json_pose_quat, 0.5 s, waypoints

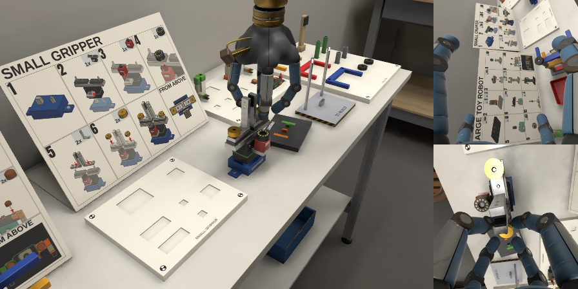R 705 -207 979, 0 0 -100, 64 -77 0, 37, tips 0 -29 179, 28 0 179, 0 28 179, -28 0 179. L 659 499 1186, 51 -70 -50, -86 -48 -19, 195, tips 0 110 179, 110 0 179, 0 -110 179, -110 0 179. Camera 296 391 1387, 55 -60 -58, -75 -67 -1
{"right": {"position": [0.705, -0.207, 0.979], "rotation": [0.001, -0.941, -0.337, 0.000], "gripper": 0.037, "thumb": [0.000, -0.029, 0.179], "index": [0.028, 0.000, 0.179], "middle": [0.000, 0.028, 0.179], "ring": [-0.028, 0.000, 0.179]}, "left": {"position": [0.659, 0.499, 1.186], "rotation": [0.178, 0.724, -0.476, 0.466], "gripper": 0.195, "thumb": [0.000, 0.110, 0.179], "index": [0.110, 0.000, 0.179], "middle": [0.000, -0.110, 0.179], "ring": [-0.110, 0.000, 0.179]}}

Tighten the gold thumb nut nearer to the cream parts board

{"right": {"position": [0.704, -0.200, 1.037], "rotation": [0.000, -0.918, -0.398, 0.001], "index": [0.028, -0.001, 0.178], "ring": [-0.028, 0.001, 0.178]}, "left": {"rotation": [0.177, 0.724, -0.476, 0.467]}}
